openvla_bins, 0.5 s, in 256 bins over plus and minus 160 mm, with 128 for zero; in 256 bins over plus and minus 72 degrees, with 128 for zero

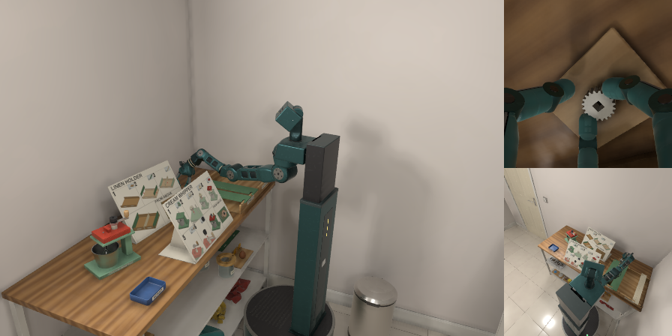R -424 117 2375, -26 91 34, 96 20 20, 32, tips 0 -23 152, 21 12 153, -22 13 153. Base. Camera 1861, 2 -93 -37

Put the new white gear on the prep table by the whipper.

128 128 128 128 128 128 18 128 132 125 122 125 124 135 125 125 128 128 128
